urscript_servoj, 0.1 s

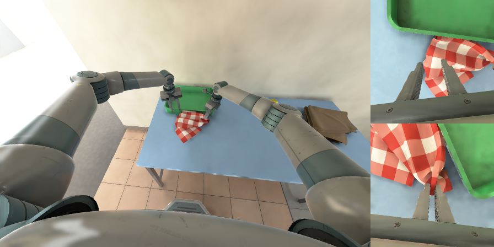R joints 67 16 -81 55 79 -73 -16, 740 -97 87, 0 18 -98, 81 -58 -10, 11. L joints 81 23 -102 69 88 -63 62, 744 129 146, 10 -13 -99, 24 -96 15, 40. Torso joints 860. Base. Head 5 52. Camera 133 7 778, 61 5 -79, 9 -100 0
servoj([1.1744, 0.2816, -1.4183, 0.9663, 1.3746, -1.2735, -0.2861]) # right
rq_move(233) # right
servoj([1.4126, 0.4024, -1.7731, 1.2102, 1.5376, -1.1031, 1.0783]) # left
rq_move(175) # left
set_torso([0.860])
set_base([0.000, 0.000, 0.0000])
set_head([0.0885, 0.9092])

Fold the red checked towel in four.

servoj([1.1627, 0.2786, -1.4171, 0.9482, 1.3717, -1.2628, -0.3018]) # right
rq_move(203) # right
servoj([1.4261, 0.4209, -1.7973, 1.3317, 1.4925, -1.1298, 1.2998]) # left
set_base([0.000, 0.000, 0.0002])
